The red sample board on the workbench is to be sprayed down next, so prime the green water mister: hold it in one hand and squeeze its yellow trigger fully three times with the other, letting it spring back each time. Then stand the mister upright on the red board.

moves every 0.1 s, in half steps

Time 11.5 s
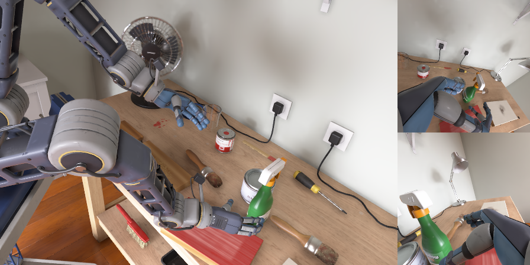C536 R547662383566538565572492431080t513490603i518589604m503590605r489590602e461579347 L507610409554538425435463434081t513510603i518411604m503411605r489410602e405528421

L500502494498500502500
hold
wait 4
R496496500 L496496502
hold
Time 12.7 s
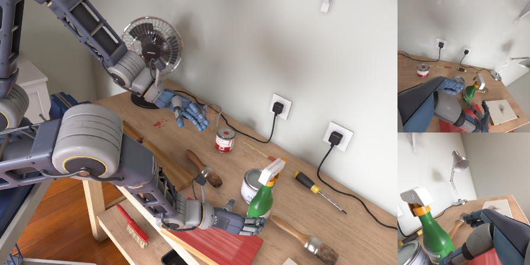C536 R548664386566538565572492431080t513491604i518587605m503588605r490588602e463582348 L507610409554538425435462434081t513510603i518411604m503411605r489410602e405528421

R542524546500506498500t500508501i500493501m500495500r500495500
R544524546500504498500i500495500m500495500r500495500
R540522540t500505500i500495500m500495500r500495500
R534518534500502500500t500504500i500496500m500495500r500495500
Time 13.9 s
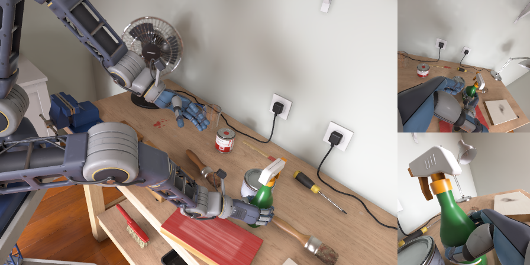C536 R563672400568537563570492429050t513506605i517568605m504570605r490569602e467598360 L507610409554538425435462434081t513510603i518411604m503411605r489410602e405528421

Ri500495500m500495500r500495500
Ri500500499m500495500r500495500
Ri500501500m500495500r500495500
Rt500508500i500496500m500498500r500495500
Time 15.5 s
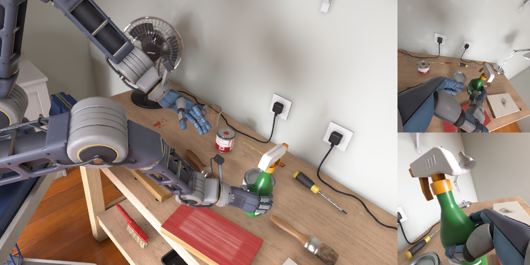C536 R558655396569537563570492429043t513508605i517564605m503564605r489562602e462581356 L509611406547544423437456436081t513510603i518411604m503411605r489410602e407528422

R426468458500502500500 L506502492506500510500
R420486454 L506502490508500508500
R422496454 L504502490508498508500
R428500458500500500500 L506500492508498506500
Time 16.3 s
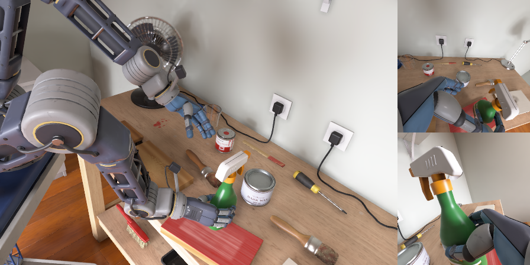C536 R529652380570537561568492427043t513508605i517564605m503564605r489562602e455566346 L512613402544558432442460429081t513510603i518411604m503411605r489410602e409529420

R478498488 L508508488510496496500e516506516
L506504488508498494500e516508538
L506504492504498492500e516510544
L506504488502500490500e518512538
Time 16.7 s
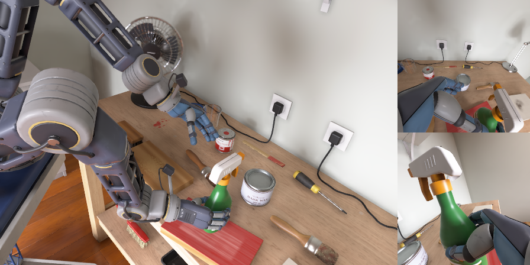C536 R527652379570537561568492427044t512507604i517564605m503563605r489563602e454565345 L514615400549560436442467425081t513510603i518411604m503411605r489410602e412530425

L508508486498500490500e524514540
L510506486494502488500
R498496500 L510506486490504486500
L510506486486506486500
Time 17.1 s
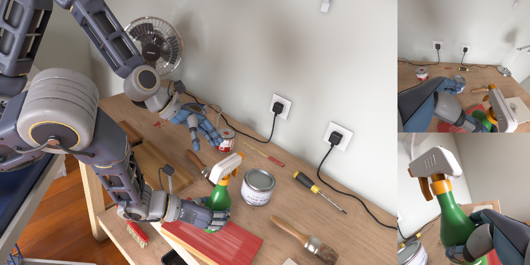C536 R527652379570537561568492427044t512507604i517564605m503563605r489563602e454565345 L517617397552553433439469427081t513510603i518411604m503411605r489410602e418534435

L510508486484508490500
L510508488482508492500
L508506490482506494500
L506504494486506496500
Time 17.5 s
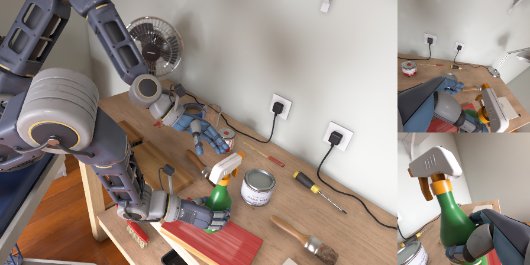C536 R527652379570537561568492427044t512507604i517564605m503563605r489563602e454565345 L520618394552541425433465435081t513510603i518411604m503411605r489410602e424542449

L502502496492504498500
hold
L496498500
hold
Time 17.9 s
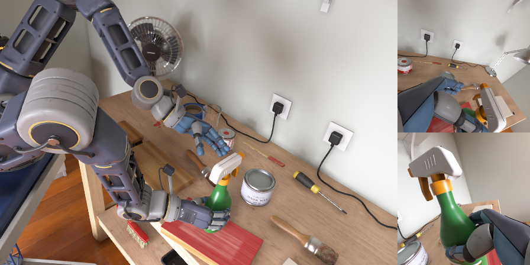C536 R527652379570537561568492427044t512507604i517564605m503563605r489563602e454565345 L520618393551538422432463437081t513510603i518411604m503411605r489410602e425544452

hold
Lt500503499i500496498m500498499
Lt500510495i500489494m500493496r500496498
Lt498515491i500483489m500485491r500492496
Lt500517487i500482487m500484489r500484490
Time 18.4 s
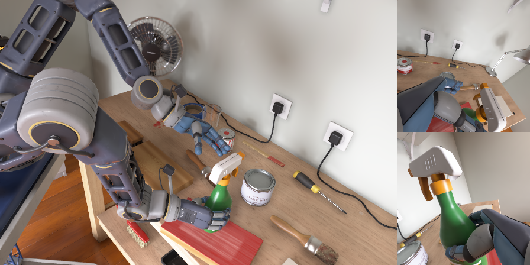C536 R527652379570537561568492427044t512507604i517564605m503563605r489563602e454565345 L520618394551538422432463437081t512519599i518404601m503404601r489406600e425544452

Lt500512490i500487490m500489492r500484488
Li500493492m500492493
Lr500493494
Li500498498
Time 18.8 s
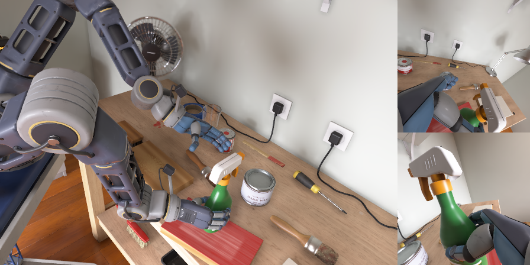C536 R527652379570537561568492427044t512507604i517564605m503563605r489563602e454565345 L520618394551538422432463437081t512531590i518391590m503391592r489391589e425544452

L500500496t500498502i500507505m500506505r500504504
L512510478500502502500t500490508i500511508m500510508r500510508
L524520458i500504502m500502501r500506504
L528524450500502502500t500499500i500502502m500503502r500504503
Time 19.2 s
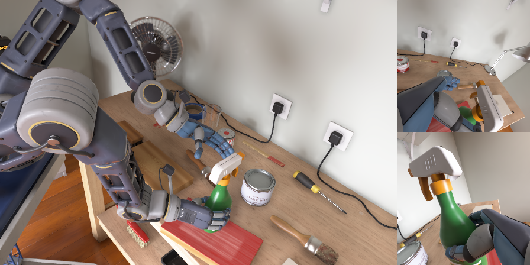C536 R527652379570537561568492427044t512507604i517564605m503563605r489563602e454565345 L523621389550538422431462438081t512524595i518398596m503397597r489397594e430546450

L524522454t501501499i500502502m500503502r500503502
L520518462i500502503
L516512470t500499501i500503503
L508506484500500500500t500498501i500502501m500501501
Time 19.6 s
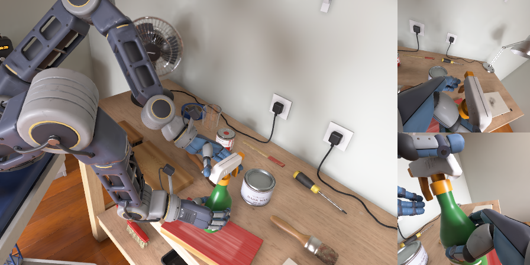C536 R527652379570537561568492427044t512507604i517564605m503563605r489563602e454565345 L528625380549538422431462438081t513525595i518399597m503400598r489399596e438550445

Lt500498502
Lt500495503i500505502m500503501
Lt500494503m500503501
Lt500493503i500508504m500504502r500508505
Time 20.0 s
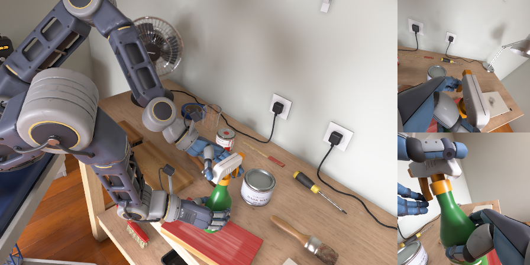C536 R527652379570537561568492427044t512507604i517564605m503564605r489563602e454565345 L528626380549538422431462438081t513521597i517403599m503401599r489400596e438551444

Lt500493503i500507504
Lt500499501i500503502r500507504
Lt500499500i500502501m500501501r500505502
Lt500499501i500502501m500502502r500504502
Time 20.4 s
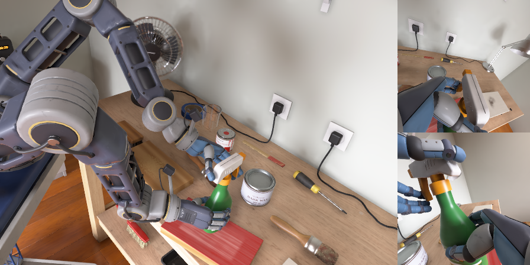C536 R527652379570537561568492427043t512507604i517564605m503564605r489563602e454565345 L528626380549538422431462438081t513516600i517409603m503404601r490408601e438551444

Lt500497501i500503501m500503501r500503501
Lt500495502i500504502m500504502r500503501
Lr500503500
hold
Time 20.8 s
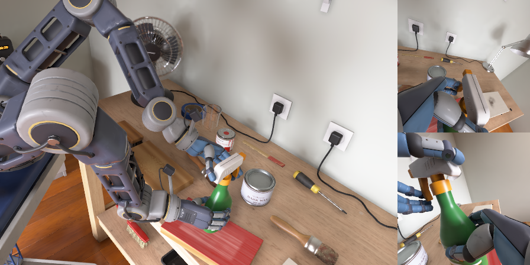C536 R527652379570538561568492427043t512508604i517564605m503564605r489562602e454565345 L528626380549538422431462438081t513512601i518411604m503408603r490413602e438551444

Rt502546483 Li500504502m500502501r500502500
Li500505502
Li500506502
Lr500501500
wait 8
L500498500t501499500i499503501
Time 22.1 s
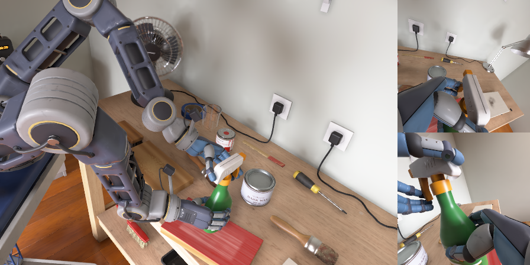C536 R527652379570537561568492427043t512508604i517564605m503564605r489562602e454565345 L528626380549538422431462438081t512512601i518411604m503410604r490415602e438551444

Lt501500500i500501500
L500498502t499502499i500498499m500498499r500498500
Lt500505498i500496497m500495497r500495500
L498498500t501509496i500487492m500488493r500484493
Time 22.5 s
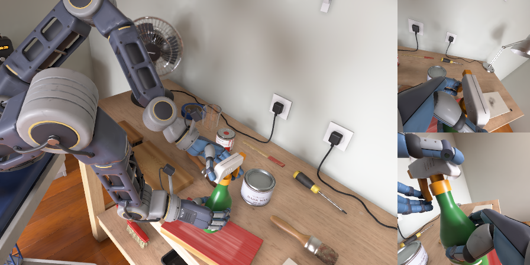C536 R527652379570538561568492427044t512507604i517564605m503564605r489563602e454565345 L529626380549538422431462438081t512514600i518410603m503409604r490413602e438551444

L496498498t501512492r500487493
Lt500511491m500492495
Lt497507493r500494496
Lt499504494m500498499
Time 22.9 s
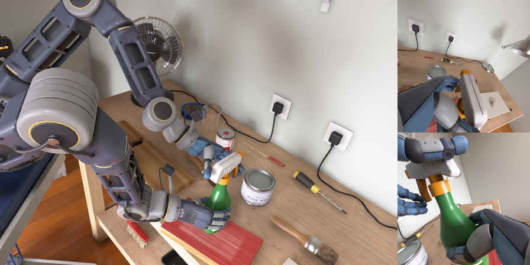C536 R527652379570537561568492427044t510507604i517564605m503564605r489563602e454565345 L528626380549538422431462438081t512529591i518397596m503397597r490399595e438551444

hold
Lt501502498i500506504m500505504r500506504
Rt505547484r501492498 Lt502502499i500512508m500511508r500512508
Lt502502500i500512508m500512508r500512507
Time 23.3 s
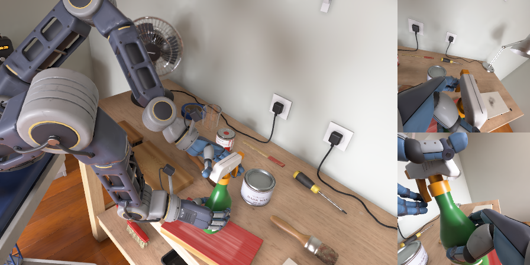C536 R527652379570538561568492427044t511507604i517564605m503564605r489563602e454565345 L528626380549538422431461438081t511530589i518402599m503401600r490402598e438551444

Li500514506m500513505r500512505
Li500515503m500513502r500513502
Li500501500m500512501r500511501
Lt501499501i500502501m500501501r500506500
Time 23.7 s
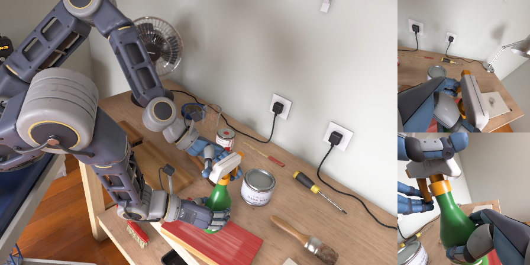C536 R527652379570537561568492427044t511507604i517564605m503564605r489563602e454565345 L528626380549538422431462438081t512531589i518416605m503414605r490418602e438551444

Lt501487508i499509502m500504501
Lt501474514i499524503m500510501
Lt502464514i499531501m500516500
Rt506547484 Lt502469510m501515500
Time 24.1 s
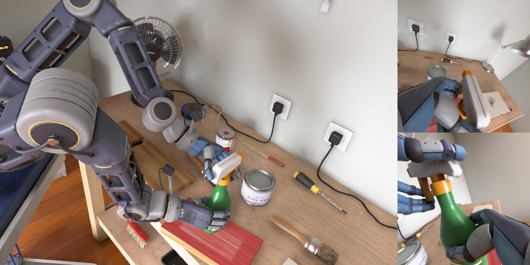C536 R527652379570537561568492427044t511507604i517564605m503564605r489563602e454565345 L528626380549538422431462438081t513519598i518422606m503418606r490420602e438551444

L498496500t501467507i499528495m501517497r500507500
Lt499463504i500530493m501516497r500510500
L500496502t498459502i500530493m500515497r500512500
Lt497461501i500531493
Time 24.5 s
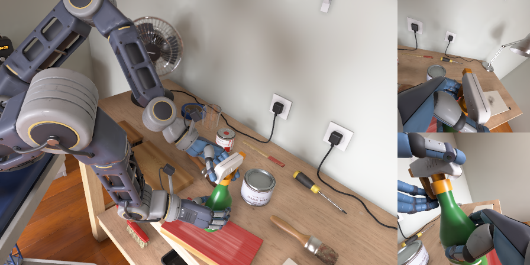C536 R527652379569537562569492428044t513507604i517564605m503563605r489562602e454565345 L528626379548538421431461439073t515511602i517426606m503426606r490429602e438551445

Li500532493m501516497
Lt496465500i500533493m501517497
Lt497475501i500526496m501514498
Lt498492501i500509500m500505500
L502498504t500502499i500499500m500499500r500498500
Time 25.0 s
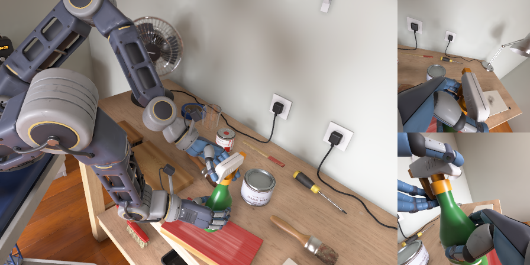C536 R527652379569537562569492428044t513507604i517564605m503563605r489562602e454565345 L528626379548538421431460440071t515507603i517423605m502423606r490433602e438551445

Lt499505498i500498501m500498500r500496500
Lt496506497i500498501m500497500r500494500
Lt500513494i500482494m500482495r500478498
L494498498t502518487i500478490m501481493r500475496
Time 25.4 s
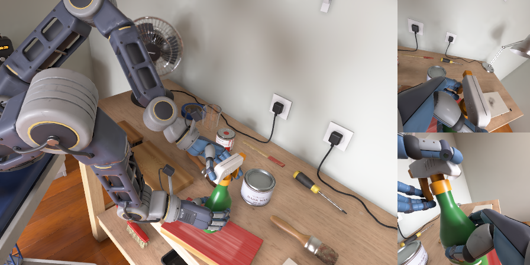C536 R527653378569538562569492428044t513507604i517564605m503563605r489562602e454565345 L529626380549538421431462439081t513514600i517417605m503415605r490428602e439551444

Rt503547483m502486495r500493499 Lt501516486i500479488m501481490r500480495
Lt498508493i500494496m501494496r500487495
Lt501506497i500502501m500501500
Lt505502500i500505503
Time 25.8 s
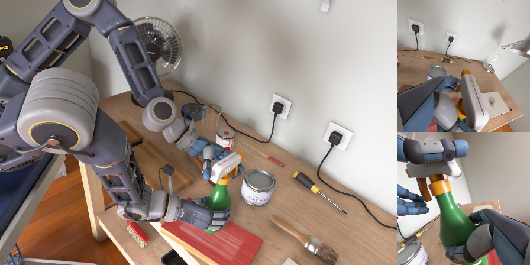C536 R527652379570537561568492427044t512507604i517563605m504563605r489563602e454565345 L528626380549538422431462438081t509525594i517396596m503397597r490402597e438551444

hold
Lt501497503
Lt501501499i500507504m500506504r500506504
Li500512507m500512506r500512506
Lt500502498i500512506m500512505r500513505
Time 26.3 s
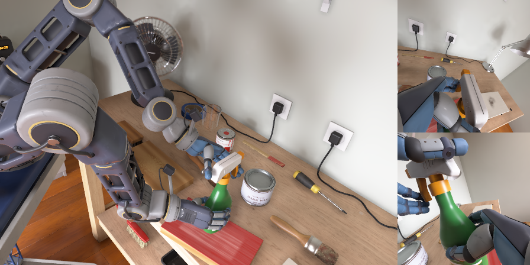C536 R527652379570537561568492427044t512507604i517563605m504563605r489563602e454565345 L528626380549538422431462438081t513526594i517405601m503405602r490405600e438551444

Li500513504m500512503r500513502
Li501500500m500510501r500512501
Lt500499501i500497499m500501501r500502500
Lt501485508i500504502m500504501
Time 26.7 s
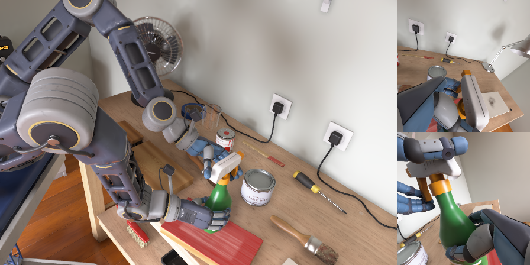C536 R527652379570537561568492427044t512507604i517563605m504563605r489563602e454565345 L528626380549538422431462438081t512527593i518411604m503414605r490419602e438551444

Lt502470512i499519504m500510501r500497500
Rt505547484r501492498 Lt503459511i499527503m500516500
Li499526502
L500498500t500462504i499525501m501516498r500505500
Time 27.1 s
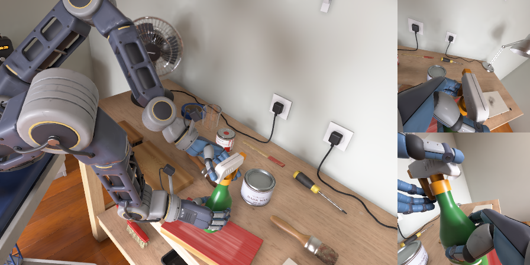C536 R527653379569538562568492428044t513507604i517564605m504563605r489562602e454565345 L528626380548538421431461439074t516509603i517422606m503422606r490416602e438551444

Lt497460500i500530496m501523495r500511500
Lt497454499i500533494m501524495r500515500
Lt496455499i500534494
Lt496456499
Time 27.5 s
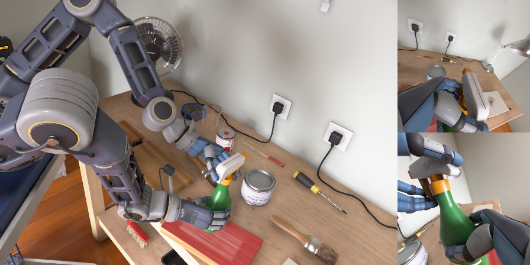C536 R527653379569538562569493428044t513507604i517564605m504563605r489562602e454565345 L528626380548538421431461439071t515507604i517422606m503423606r490429602e438551444

Lt497466502i500525498m501517498r500501500
L500498502t500488503i500508501m500505500r500498500
Lt501500500i500498500m500498500r500496500
L500498504t501501500i500496500m500496500r500494500
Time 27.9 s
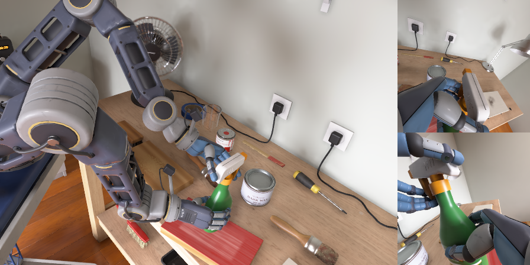C536 R527653379569538562569493428044t513507604i517564605m504563605r489562602e454565345 L528626380548538421431461439077t514511603i517421606m502422606r490430602e438551444

L500500502t501501500i500495500m500496500r500493500
L498498498t500508496i500486495m500484495r500475496
L496498496t498513491i499482491m500480491r500479496
L494498496t499512491i499483490m500482491r500483496
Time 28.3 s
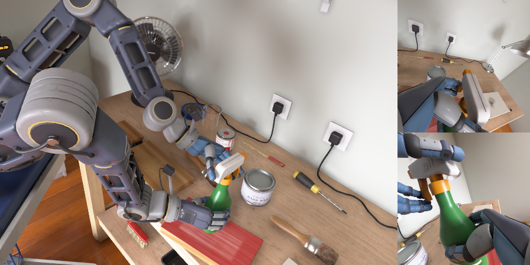C536 R527653379569538561568492427044t513507604i517564605m504563605r489562602e454565345 L529625380549538422431462438081t514517600i518409603m503408603r490413601e438551444

Lt497508492i500492495m501494496r500491496
Lt499500499i500501500m501502501r500494497
Lt500497502
Lt501496504i500503502
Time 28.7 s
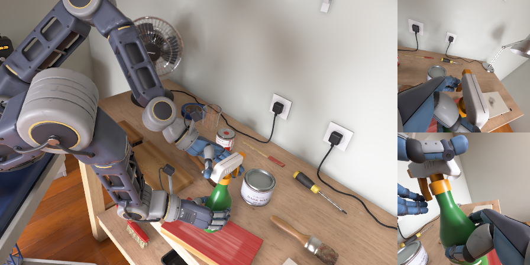C536 R527652379570537561568492427044t513507604i517563605m504563605r489562602e454565345 L528625380549538422431462438081t512526593i517399597m504399599r489400596e438551444

Lt501496503
Lt500499501i500501501m500503502r500502502
Lt500504497i500512507m500513506r500512506
Lm500513506r500513506
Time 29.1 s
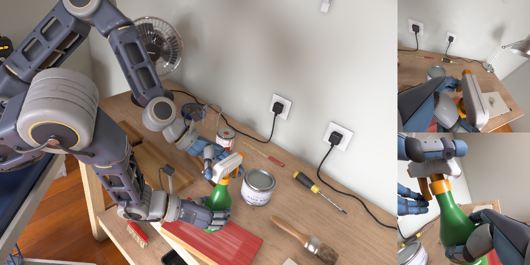C536 R527652379570537561568492427044t513507604i517563605m504563605r489562602e454565345 L528625380549538422431462438081t513524595i517402600m504403601r489403598e438551444

Lt500504497i500514506m500512504r500513504
Li500511502m500511501r500510501
Lt500498501i500501500m500501500r500504500
Lt501482509i500506502m500504501
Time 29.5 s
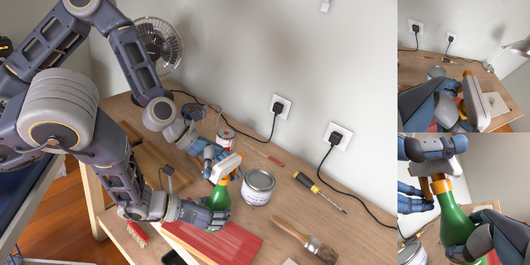C536 R527652379570537561568492427044t513507604i517563605m504563605r489562602e454565345 L528625380549538422431462438081t512528592i517416605m504415605r490417602e438551444

Lt502467513i499515503m500509501
Lt503460512i499525503m500515500
Lt503464510i499525503
Lt501463506i500525501m501513499r500504500
